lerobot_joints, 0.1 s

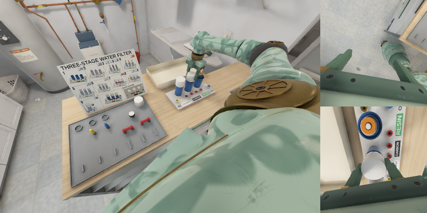R joints 53 82 -56 76 116 -97 119, 387 -612 138, 1 1 -100, -99 12 -1, 58. L joints -17 87 46 115 160 -149 87, 318 465 334, 0 0 -100, 0 -100 0, 110. Torso joints 405. Base. Head -43 52. Camera 99 -53 575, 44 -42 -79, -69 -73 0
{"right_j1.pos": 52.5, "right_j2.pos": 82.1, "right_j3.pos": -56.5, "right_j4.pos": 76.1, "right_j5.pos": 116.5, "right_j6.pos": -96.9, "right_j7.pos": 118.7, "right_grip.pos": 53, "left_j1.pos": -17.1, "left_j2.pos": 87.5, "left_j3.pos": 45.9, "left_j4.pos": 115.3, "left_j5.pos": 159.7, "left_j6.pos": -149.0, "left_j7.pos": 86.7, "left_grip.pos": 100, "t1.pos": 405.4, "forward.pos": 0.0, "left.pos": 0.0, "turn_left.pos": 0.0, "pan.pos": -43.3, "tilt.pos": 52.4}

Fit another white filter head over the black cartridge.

{"right_j1.pos": 53.9, "right_j2.pos": 81.4, "right_j3.pos": -57.4, "right_j4.pos": 75.5, "right_j5.pos": 117.1, "right_j6.pos": -98.7, "right_j7.pos": 147.6, "right_grip.pos": 44, "left_j1.pos": -17.1, "left_j2.pos": 87.5, "left_j3.pos": 45.8, "left_j4.pos": 115.2, "left_j5.pos": 159.5, "left_j6.pos": -148.8, "left_j7.pos": 86.4, "left_grip.pos": 100, "t1.pos": 405.5, "forward.pos": 0.0, "left.pos": 0.1, "turn_left.pos": 0.0, "pan.pos": -43.3, "tilt.pos": 52.4}
